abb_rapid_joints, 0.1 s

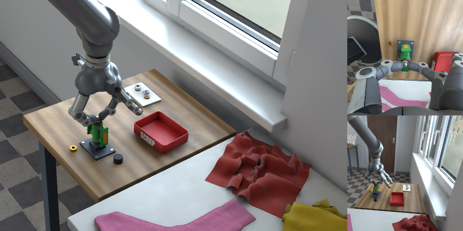R joints 3 23 -13 118 -4 46 -8, 512 -117 100, 0 0 -100, 90 -44 0, 9, tips 0 -17 158, 30 118 163, 0 15 160, -30 111 168. Torso joints 669. Base. Camera -487 -713 1007, 74 29 -60, 42 -91 8
MoveAbsJ [3.1,23.4,-13.2,117.9,-3.6,46.0,-7.7], vmax, fine, tool0;
g_MoveTo 9.4;
Set_thumb [0.0,-17.4,158.0];
Set_index [30.3,117.6,162.9];
Set_middle [0.0,15.3,160.2];
Set_ring [-30.3,110.8,168.3];
Set_torso [669.2];
Set_base [0.0,0.0,0.0];

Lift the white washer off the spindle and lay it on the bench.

MoveAbsJ [3.0,22.6,-13.4,117.7,-4.2,47.1,-7.8], vmax, fine, tool0;
g_MoveTo 0.0;
Set_thumb [0.0,-14.1,156.4];
Set_index [30.3,109.6,168.9];
Set_middle [0.0,9.6,157.6];
Set_ring [-30.3,108.8,169.3];
